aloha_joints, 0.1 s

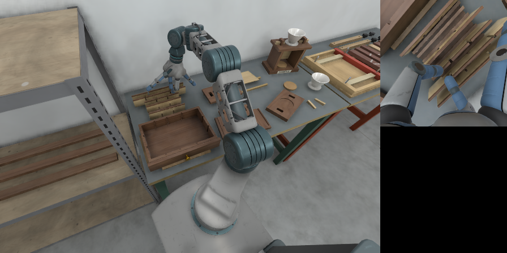R joints 63 -54 49 56 -38 72 35, 635 -133 950, 3 19 -98, 99 -13 0, 11, tips 0 -14 157, 124 0 138, 0 15 157, -124 0 138. Torso joints 585. Base. Head -30 54. Camera 3 126 1548, 51 -29 -81, -50 -86 0
[1.107, -0.941, 0.859, 0.970, -0.670, 1.250, 0.612, 0.07, 0.000, -0.014, 0.157, 0.124, 0.000, 0.138, 0.000, 0.015, 0.157, -0.124, 0.000, 0.138, 0.585, 0.000, 0.000, 0.000, -0.526, 0.944]

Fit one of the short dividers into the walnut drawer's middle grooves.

[1.110, -0.947, 0.860, 0.969, -0.666, 1.250, 0.609, 0.06, 0.000, -0.015, 0.158, 0.124, 0.000, 0.138, 0.000, 0.015, 0.157, -0.124, 0.000, 0.138, 0.585, 0.000, 0.000, 0.000, -0.526, 0.943]
